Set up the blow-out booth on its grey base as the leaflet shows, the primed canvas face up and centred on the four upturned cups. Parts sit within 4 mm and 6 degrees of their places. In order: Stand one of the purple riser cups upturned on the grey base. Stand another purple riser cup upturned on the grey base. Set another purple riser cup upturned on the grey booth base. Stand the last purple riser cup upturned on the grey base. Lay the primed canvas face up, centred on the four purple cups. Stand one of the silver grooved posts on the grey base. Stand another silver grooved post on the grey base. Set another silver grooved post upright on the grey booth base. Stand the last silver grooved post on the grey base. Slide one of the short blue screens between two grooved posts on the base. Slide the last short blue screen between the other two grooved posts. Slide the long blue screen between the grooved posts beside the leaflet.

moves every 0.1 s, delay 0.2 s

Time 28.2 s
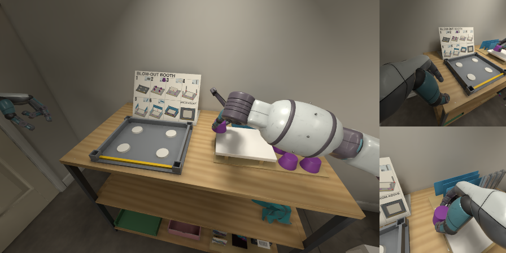C536 R529599395462584540574501567050t522521653i530589654m506593655e632574307 L347586377553582480465499406025t521474654i522410655m509446593e359575272 E491536

R447500513500492500500e461505525
R446500513501492500500e460504524
R446500513501493501500e461503522
R446500513501492501500e460502520
R447499514501492501500e460501518
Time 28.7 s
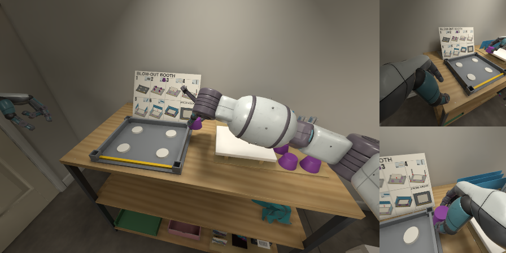C536 R500599402457584534564501577050t522521653i530589654m506593655e611576320 L347586377553582480465499406025t521474654i522410655m509446593e359575272 E491536

R447500513500492501500e459501517
R447501513500492501500e458500516
R446500513501492500500e458498515
R446500513501492500500e457498513
R447502513501493501500e457499511
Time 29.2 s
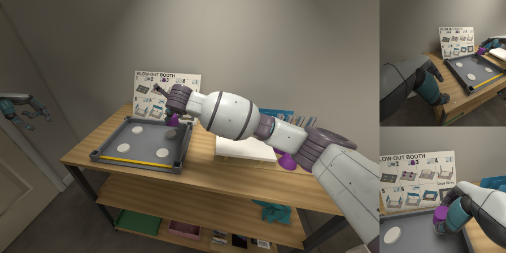C536 R474599408453584528553502585050t522521653i530589654m506593655e589576329 L347586377553582480465499406025t521474654i522410655m509446593e359575272 E491536

R449506513501493501500e458500508
R451511512501493501500e459502506
R454516511501493501500e460504504
R457521510501494501500e464507501
R460525510501494501500e465507500
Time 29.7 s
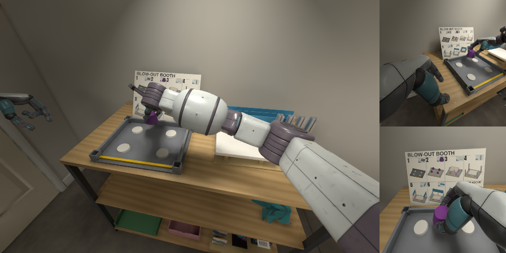C536 R446602415450584521541501591050t522521653i530589654m506593655e566576334 L347586377553582480465499406025t521474654i522410655m509446593e359575272 E491536

R465528508500495501500
R474524506501497500500
R483517504501498500500
R492509502
hold
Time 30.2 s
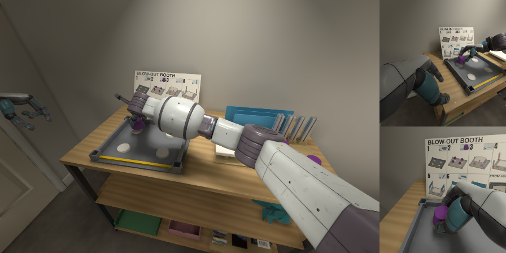C536 R427615419448584517532501595050t522521653i530589654m506593655e551579333 L347586377553582480465499406025t521474654i522410655m509446593e359575272 E491536

hold
hold
R501505501500499499500
R501509502
R501510502500500499500
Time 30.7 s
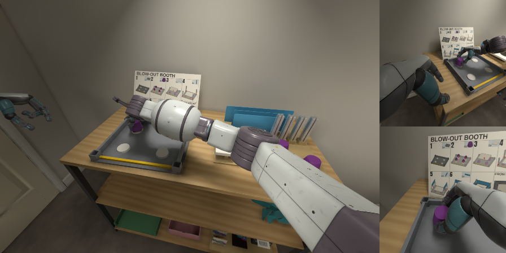C536 R427616419448584517531501595050t522521653i530589654m506593655e551580333 L347586377553582480465499406025t521474654i522410655m509446593e359575272 E491536

R500508501
R500507500
R500507499
R500504500
hold
